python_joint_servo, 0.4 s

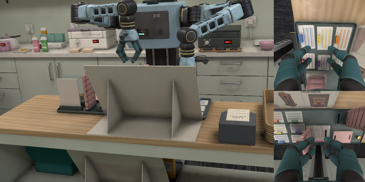R joints 103 16 -90 88 -78 95 -18, 455 -6 226, 0 -2 -100, 0 -100 2, 23, tips 19 -20 131, 19 20 131, -19 20 131, -19 -19 131. L joints 113 58 -123 113 -84 73 52, 436 248 101, 0 0 -100, 100 1 0, 43, tips 19 29 131, 19 -30 131, -19 -29 131, -19 30 131. Torso joints 730. Base. Camera 1896 513 555, -90 -31 -30, -30 95 -7
right.servo_j([1.801, 0.276, -1.572, 1.539, -1.363, 1.658, -0.306])
right.gripper.move(0.023)
right.move_thumb(0.019, -0.020, 0.131)
right.move_index(0.019, 0.020, 0.131)
right.move_middle(-0.019, 0.020, 0.131)
right.move_ring(-0.019, -0.019, 0.131)
left.servo_j([1.965, 1.013, -2.142, 1.980, -1.470, 1.280, 0.904])
left.gripper.move(0.043)
left.move_thumb(0.019, 0.029, 0.131)
left.move_index(0.019, -0.030, 0.131)
left.move_middle(-0.019, -0.029, 0.131)
left.move_ring(-0.019, 0.030, 0.131)
torso.move(0.730)
base.move(0.000, 0.000, 0.000)

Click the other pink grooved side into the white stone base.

right.servo_j([1.807, 0.529, -1.612, 1.574, -1.379, 1.660, -0.528])
right.move_thumb(0.019, -0.020, 0.130)
right.move_middle(-0.019, 0.021, 0.130)
right.move_ring(-0.019, -0.020, 0.131)
left.servo_j([1.966, 1.014, -2.142, 1.980, -1.469, 1.282, 0.903])
